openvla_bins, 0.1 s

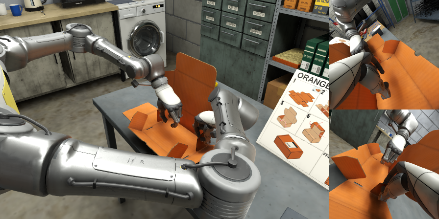R 131 106 945, -7 74 67, -55 -59 59, 0, tips 19 44 121, 20 57 123, 7 48 67, -11 47 60. L 17 55 1014, 5 84 54, -63 -39 67, 15, tips 16 -29 122, 17 -73 123, 7 -47 76, -11 -43 70. Base. Camera 667, -3 -84 -55

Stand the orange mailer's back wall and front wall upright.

128 128 128 128 128 128 1 128 128 128 128 128 128 128 128 128 128 128 128 118 115 125 121 133 125 39 128 128 128 128 128 128 128 128 129 128 128 128 128 128 128
